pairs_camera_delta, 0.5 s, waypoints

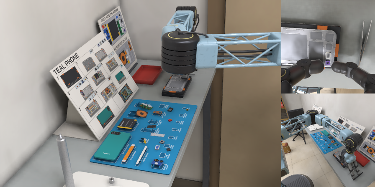R 209 -80 1706, 7 89 46, 31 -46 83, 14, tips 0 -20 158, 30 121 160, 0 17 160, -30 121 160. Camera 759, -7 -88 -46

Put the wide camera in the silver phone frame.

position x=-38 y=+42 z=-157 rotation rx=+2.0 ry=+15.8 rz=+8.4 grip=+1 thumb thumb_x=+0 thumb_y=+0 thumb_z=+0 index index_x=+0 index_y=+4 index_z=-3 middle middle_x=+0 middle_y=+0 middle_z=+1 ring ring_x=+0 ring_y=+4 ring_z=-3
